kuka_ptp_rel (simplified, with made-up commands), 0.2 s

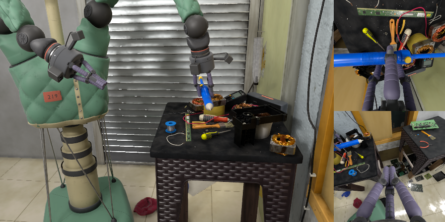R joints -16 22 41 95 129 26 -18, 532 112 268, 48 72 -51, 87 -31 38, 2. L joints 35 17 31 87 -48 39 -77, 403 496 159, -5 21 -98, -98 -18 2, 42. Torso joints 235. Camera 1351 57 495, -89 27 -37, 30 95 -3

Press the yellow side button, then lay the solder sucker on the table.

R: GRIP(1.3)
L: PTP_REL {A1 2.02, A2 -3.99, A3 6.66, A4 0.72, A5 -18.86, A6 -6.50, A7 5.21}
L: GRIP(31.1)
